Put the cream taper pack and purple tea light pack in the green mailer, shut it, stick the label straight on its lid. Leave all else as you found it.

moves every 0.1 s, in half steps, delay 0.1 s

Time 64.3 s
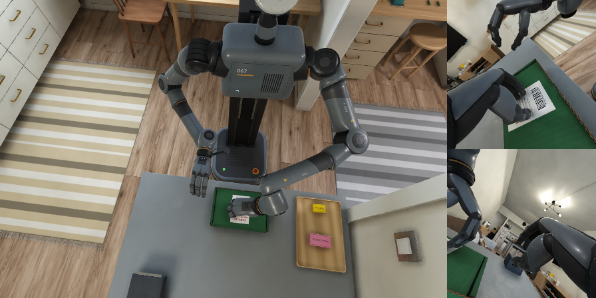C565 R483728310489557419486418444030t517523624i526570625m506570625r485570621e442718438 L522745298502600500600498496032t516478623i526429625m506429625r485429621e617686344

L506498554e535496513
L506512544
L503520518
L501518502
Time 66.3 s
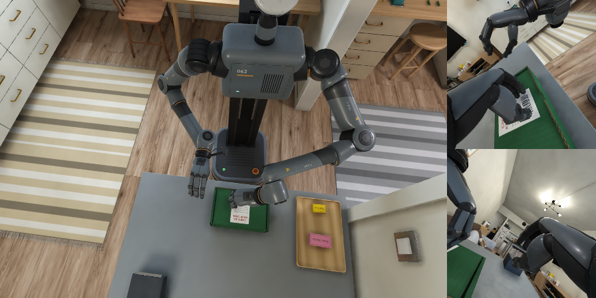C565 R480726308490557419486418444038t517520624i526574625m506575625r485575621e440718437 L524740305502600500600498497045t518482624i526421625m506421625r485424621e626683347

R477486485 L583450479499476502500
R480488487e485490490 L593460477501472502500
R487494491 L594466472501472502500
L588470474501474502500
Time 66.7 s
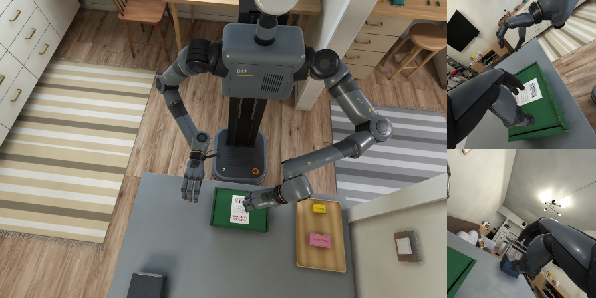C565 R475724305490557419486418444046t517515624i526578625m506578625r485578621e438716435 L543730301501600500599499516060t517491624i527415625m506415625r484415621e640677355

R498500501 L571474481501480502500
L551480488500486500500e527474522
L525490493500492500500
L507498496
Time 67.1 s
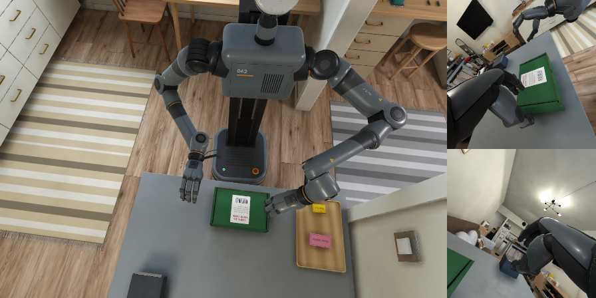C565 R475723305489557419486418444046t517515624i526578625m506578625r485578621e438716435 L557725297500600500595500530060t517491624i527415625m506415625r484415621e647672361

hold
hold
hold
hold
